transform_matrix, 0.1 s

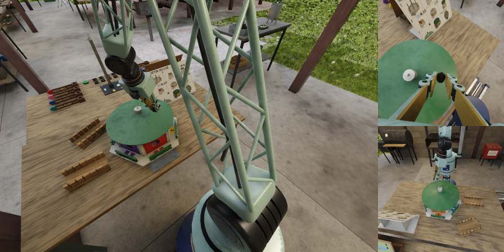R 659 -59 310, 19 -29 -94, -84 -54 0, 29. Base. Camera 43 162 848, 53 -40 -74, -61 -80 0
matrix: 0.511 -0.839 0.188 0.659 -0.787 -0.545 -0.291 -0.059 0.346 0.001 -0.938 0.310; gripper: 0.029
base: 0.000 0.000 0.000

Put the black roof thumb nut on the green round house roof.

matrix: 0.481 -0.839 0.256 0.681 -0.738 -0.545 -0.398 -0.041 0.473 0.002 -0.881 0.319; gripper: 0.000
